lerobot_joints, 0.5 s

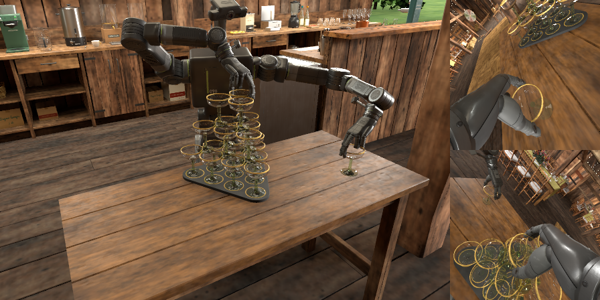R joints 136 24 -97 115 -85 59 -127, 387 49 1071, 3 -1 -100, 72 69 2, 78, tips 16 4 125, 23 98 126, 6 96 126, -10 43 56, -22 42 51. L joints 63 76 -55 72 117 -76 -73, 465 490 842, 0 0 -100, -46 89 0, 96, tips 15 12 123, 24 -106 124, 6 -106 125, -10 -40 66, -21 -39 59. Torso joints 217. Base. Camera 1598 -119 1423, -90 8 -43, 9 100 -2
{"right_j1.pos": 136.0, "right_j2.pos": 23.6, "right_j3.pos": -97.2, "right_j4.pos": 115.2, "right_j5.pos": -84.5, "right_j6.pos": 59.1, "right_j7.pos": -126.5, "right_grip.pos": 82, "right_thumb_x.pos": 15.5, "right_thumb_y.pos": 3.9, "right_thumb_z.pos": 125.3, "right_index_x.pos": 23.5, "right_index_y.pos": 98.3, "right_index_z.pos": 125.8, "right_middle_x.pos": 5.8, "right_middle_y.pos": 96.3, "right_middle_z.pos": 125.5, "right_ring_x.pos": -10.0, "right_ring_y.pos": 42.8, "right_ring_z.pos": 55.8, "right_little_x.pos": -21.8, "right_little_y.pos": 41.6, "right_little_z.pos": 51.1, "left_j1.pos": 62.6, "left_j2.pos": 75.7, "left_j3.pos": -55.2, "left_j4.pos": 72.2, "left_j5.pos": 116.8, "left_j6.pos": -76.3, "left_j7.pos": -73.0, "left_grip.pos": 100, "left_thumb_x.pos": 15.1, "left_thumb_y.pos": 12.3, "left_thumb_z.pos": 122.7, "left_index_x.pos": 24.0, "left_index_y.pos": -105.9, "left_index_z.pos": 124.2, "left_middle_x.pos": 6.1, "left_middle_y.pos": -106.0, "left_middle_z.pos": 125.3, "left_ring_x.pos": -10.3, "left_ring_y.pos": -40.2, "left_ring_z.pos": 65.7, "left_little_x.pos": -21.3, "left_little_y.pos": -39.4, "left_little_z.pos": 59.2, "t1.pos": 217.2, "forward.pos": 0.0, "left.pos": 0.0, "turn_left.pos": 0.0}

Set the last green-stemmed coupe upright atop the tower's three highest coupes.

{"right_j1.pos": 136.0, "right_j2.pos": 23.3, "right_j3.pos": -97.6, "right_j4.pos": 115.7, "right_j5.pos": -85.4, "right_j6.pos": 59.0, "right_j7.pos": -125.1, "right_grip.pos": 68, "right_thumb_x.pos": 15.5, "right_thumb_y.pos": 5.9, "right_thumb_z.pos": 125.3, "right_index_x.pos": 23.4, "right_index_y.pos": 97.3, "right_index_z.pos": 125.8, "right_middle_x.pos": 5.7, "right_middle_y.pos": 95.3, "right_middle_z.pos": 125.5, "right_ring_x.pos": -10.1, "right_ring_y.pos": 43.1, "right_ring_z.pos": 55.6, "right_little_x.pos": -21.1, "right_little_y.pos": 40.8, "right_little_z.pos": 51.9, "left_j1.pos": 62.5, "left_j2.pos": 75.8, "left_j3.pos": -55.2, "left_j4.pos": 72.4, "left_j5.pos": 116.9, "left_j6.pos": -75.9, "left_j7.pos": -72.6, "left_grip.pos": 83, "left_thumb_x.pos": 15.1, "left_thumb_y.pos": -3.7, "left_thumb_z.pos": 124.7, "left_index_x.pos": 24.0, "left_index_y.pos": -91.9, "left_index_z.pos": 125.2, "left_middle_x.pos": 6.1, "left_middle_y.pos": -96.0, "left_middle_z.pos": 125.3, "left_ring_x.pos": -10.3, "left_ring_y.pos": -40.0, "left_ring_z.pos": 65.6, "left_little_x.pos": -21.6, "left_little_y.pos": -39.4, "left_little_z.pos": 58.5, "t1.pos": 217.2, "forward.pos": 0.0, "left.pos": 0.1, "turn_left.pos": 0.0}
